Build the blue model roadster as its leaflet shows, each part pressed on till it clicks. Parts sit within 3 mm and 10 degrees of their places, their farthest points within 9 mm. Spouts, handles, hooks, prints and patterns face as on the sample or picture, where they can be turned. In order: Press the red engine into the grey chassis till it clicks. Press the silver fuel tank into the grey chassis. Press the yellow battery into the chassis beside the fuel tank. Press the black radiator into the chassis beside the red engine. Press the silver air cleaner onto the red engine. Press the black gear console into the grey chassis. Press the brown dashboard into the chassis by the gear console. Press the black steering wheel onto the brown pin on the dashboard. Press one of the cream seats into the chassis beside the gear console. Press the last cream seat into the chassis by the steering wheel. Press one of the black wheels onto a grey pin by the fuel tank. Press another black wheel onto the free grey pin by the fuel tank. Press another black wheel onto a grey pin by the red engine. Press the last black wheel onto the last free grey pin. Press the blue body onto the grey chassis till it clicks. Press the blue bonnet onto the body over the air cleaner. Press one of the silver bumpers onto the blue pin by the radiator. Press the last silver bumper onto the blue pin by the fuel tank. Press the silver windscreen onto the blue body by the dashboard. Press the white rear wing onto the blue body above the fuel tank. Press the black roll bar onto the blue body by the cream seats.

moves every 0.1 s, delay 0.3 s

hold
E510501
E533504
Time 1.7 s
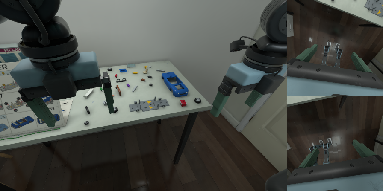C540 R559566312500600499595500531110e624504271 L464556296501600499595500532110e399514258 E482540

E558507
E569509
E558508
hold
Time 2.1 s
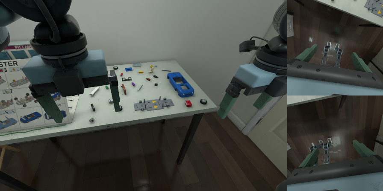C541 R568565304500600499598500520110e628503257 L472556300500600499598500521110e403514269 E488540

hold
hold
hold
hold
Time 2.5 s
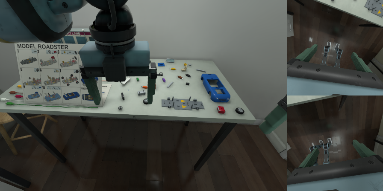C542 R581565289500600499600500500110e631503231 L487555303500600499600500501110e413513287 E500542

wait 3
R502500501
R504499502501500501500
R507498503501501502500
R510498503502501502500e503504493
R513498505502501502500e505505490
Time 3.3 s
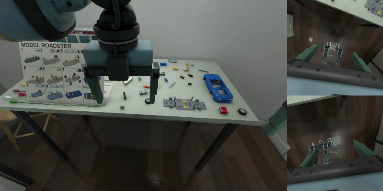C542 R582565289500600499600500500110e631503230 L487555304500600499600500501110e413513288 E500542

R515498506502501503500e507509490
R518499506503501504500e508512489
R520499506503501504500e509514487
R522500506503501504500e509516488
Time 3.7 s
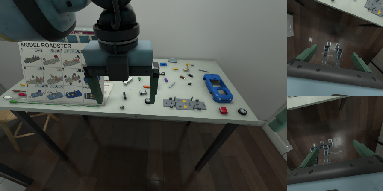C542 R587564291496600502600504498110e634507226 L487555304500600499600500501110e413513288 E500542

R523502507504500505500e509519488
R524504507504499506500e510523489
R525506507504499506500e509524491
R524509508504499506500e508525493
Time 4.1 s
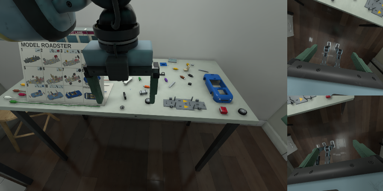C542 R595564294490599506599510497110e637512222 L487555304500600499600500501110e413513288 E500542

R522512509504498506500e508529496
R520515510504496506500e507530499
R516518511504494506500e506531501
R513521512503493506500e504531507
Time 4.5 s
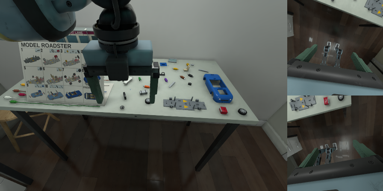C542 R606566297480597512598520499110e641523217 L487555304500600499600500501110e413513288 E500542

R509522514503492506500e503530510
R504524517503491505500e501532513
R499523519504489505500e499530519
R495524521504488504500e497527522
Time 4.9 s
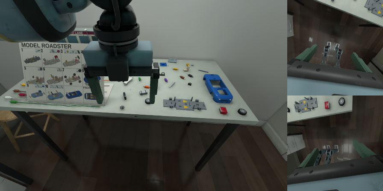C542 R613574302470594516595529509110e644537218 L487556304500600499600500501110e413513288 E500542

R490523523504487502500e495523526
R486521525503485501500e493519529
R483518526503484501500e490515534
R481515526504483499500e489512532
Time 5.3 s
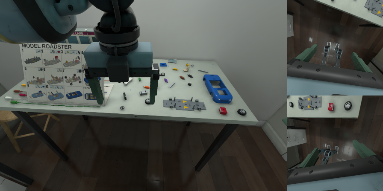C542 R613586310460590515590536526110e643550226 L487556304500600499600500501110e413513288 E500542

R478513526504483497500e488506532
R478510526504483496500e486502535
R479506526504482495500e484498535
R480504525504482494500e484493532
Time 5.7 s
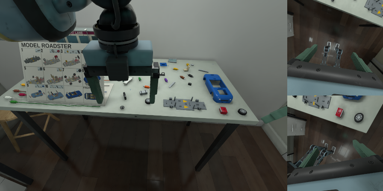C542 R604594322456590508578534552110e638558244 L487556304500600499600500501110e413513288 E500542

R481500523504483493500e484489530
R484497521504483492500e483488529
R487495520504484491500e483487526
R491494518504485490500e485483521
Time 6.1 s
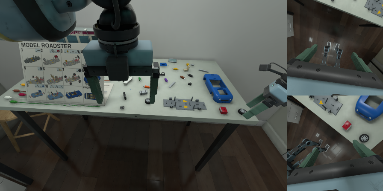C542 R595597333462592502563525573110e631555259 L487555304500600499600500501110e413513288 E500542

R494492517503485490500e485482518
R497491515503486491500e486480517
R500491513503488491500e488481513
R502489511502490491500e488483512
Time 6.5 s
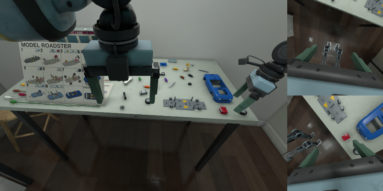C542 R590595342475597499545513588110e623548270 L487555304500600499600500501110e413513288 E500542

R503489509502491492500e490485510
R503491508501492493500e491486507
R504491507501493494500e492487506
R504491506501494495500e494488504
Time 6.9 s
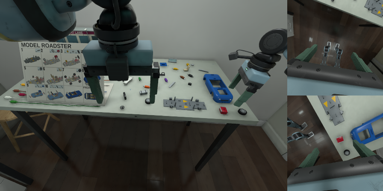C542 R590590348489599499530505595110e618540275 L487555304500600499600500501110e413513288 E500542

R503494504501495496500
R502495503501497497500
R502496502500499498500
hold
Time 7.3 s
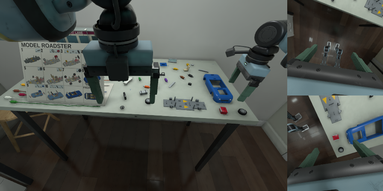C542 R592587350496600499521501598110e616536277 L487555304500600499600500501110e413513288 E500542

hold
R500501500500500500460
R500506500500499500460
R500512500500499500460
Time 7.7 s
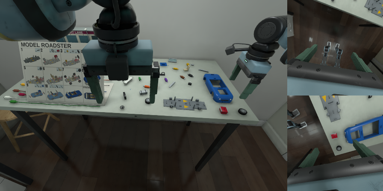C542 R593585351500600500518500598110e614535277 L487555303500600499600500501110e413513288 E500542

R500522500500500499462
R500532500e502511499
R500537501e501513500
R500536501e501515499
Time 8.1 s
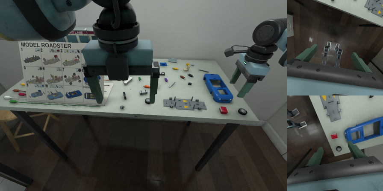C542 R593588351500600500517500599065e615537277 L487555303500600499600500501110e413513288 E500542

R500525501e500511500
R500513500501500500500e500503501
R499505500e501501499
hold
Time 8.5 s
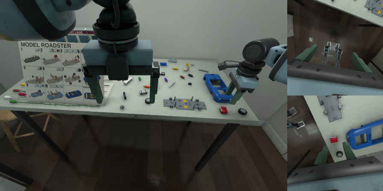C542 R593604351501600500517500599048e615543278 L487555303500600499600500501110e413513288 E500542

hold
hold
hold
R500504499
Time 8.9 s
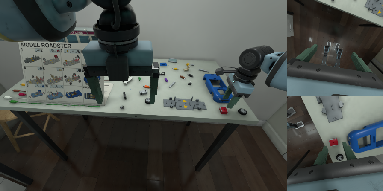C542 R592606351501600500517499599048e615543277 L487555303500600499600500501110e413513288 E500542

R501510498
R501516497499500501500
R500519497
R500518499
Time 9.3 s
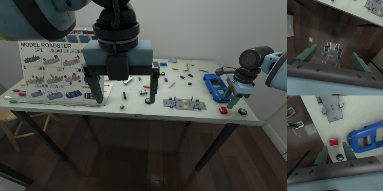C542 R593608351501600501517499599048e615544277 L487555303500600499600500501110e413513288 E500542

R500516499
R500512499
R500507500
hold
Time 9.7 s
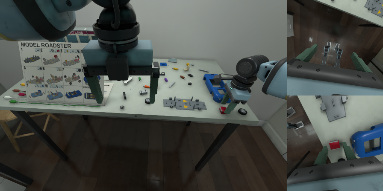C542 R593615350500600500517500599048e615547277 L487555303500600499600500501110e413513288 E500542

hold
R500500500500500500460
R500500500500500500460
R500500500500500500460
